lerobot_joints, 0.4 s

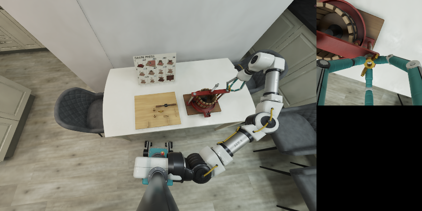R joints 121 57 -110 44 -82 100 -105, 618 -571 1023, 0 0 -100, -1 -100 0, 15, tips 0 -14 200, 12 8 199, -12 6 199. Torso joints 272. Base. Camera 127 -9 1772, 39 2 -92, 4 -100 -1
{"j1.pos": 121.3, "j2.pos": 56.8, "j3.pos": -110.5, "j4.pos": 43.6, "j5.pos": -81.7, "j6.pos": 100.5, "j7.pos": -104.5, "grip.pos": 9, "thumb_x.pos": 0.0, "thumb_y.pos": -14.0, "thumb_z.pos": 199.5, "index_x.pos": 12.4, "index_y.pos": 7.9, "index_z.pos": 199.4, "middle_x.pos": -12.0, "middle_y.pos": 6.4, "middle_z.pos": 199.4, "t1.pos": 272.2, "forward.pos": 0.0, "left.pos": 0.0, "turn_left.pos": 0.0}

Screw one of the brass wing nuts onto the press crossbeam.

{"j1.pos": 120.7, "j2.pos": 57.4, "j3.pos": -110.4, "j4.pos": 44.7, "j5.pos": -81.7, "j6.pos": 99.8, "j7.pos": -104.0, "grip.pos": 0, "thumb_x.pos": 0.0, "thumb_y.pos": -3.2, "thumb_z.pos": 196.2, "index_x.pos": 1.6, "index_y.pos": -1.4, "index_z.pos": 194.9, "middle_x.pos": -3.0, "middle_y.pos": -0.4, "middle_z.pos": 195.7, "t1.pos": 272.2, "forward.pos": 0.0, "left.pos": 0.0, "turn_left.pos": 0.0}
